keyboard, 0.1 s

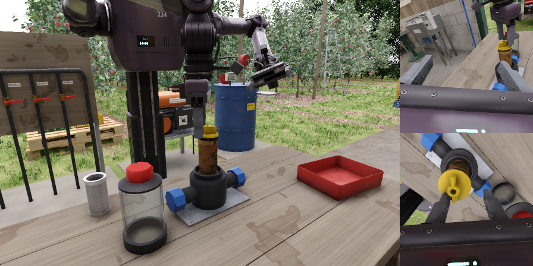R -2 150 549, 0 100 0, -11 0 -99, 56. L 207 48 732, -32 14 -94, -85 39 35, 110. Base. Camera 362, 0 28 96, 100 2 0

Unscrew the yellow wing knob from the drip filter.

R> d6 w5
